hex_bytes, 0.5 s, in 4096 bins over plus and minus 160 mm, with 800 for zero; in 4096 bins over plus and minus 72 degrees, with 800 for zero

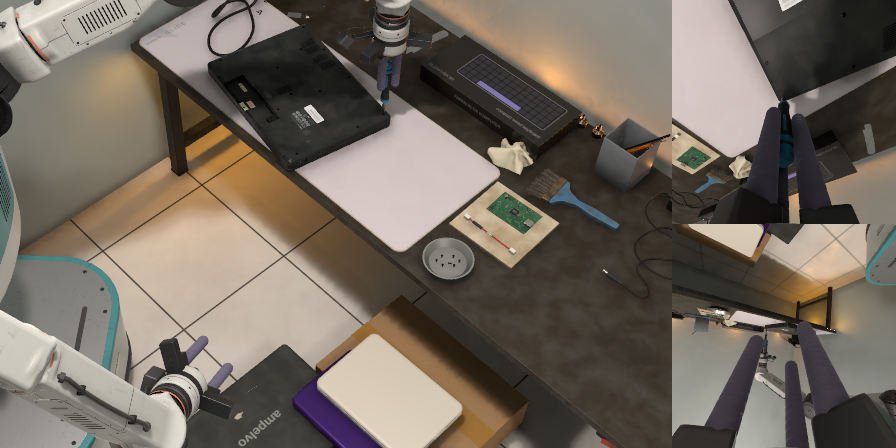R -162 1422 860, 23 57 79, -70 66 -27, 48. L 136 1457 1526, 0 100 0, -37 0 93, 17. Camera 1582, 2 78 62, 100 -3 0

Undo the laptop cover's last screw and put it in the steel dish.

8008008008008008009568008008008038022AEFF5
